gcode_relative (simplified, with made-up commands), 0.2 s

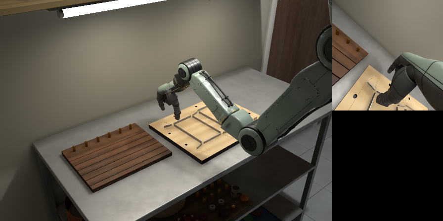R 710 63 77, 0 -9 -100, 100 6 0, 53, tips 20 4 149, 20 100 150, 8 53 90, -13 48 80. Camera -299 771 798, 71 -49 -50, -57 -82 -1

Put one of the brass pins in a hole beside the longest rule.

G91 G1 X10.3 Y28.2 Z0.2 A-2.5 B-0.4 C0.0 S40.9
M100 (thumb) 0.0 6.5 0.2
M100 (index) 0.0 -7.1 0.1
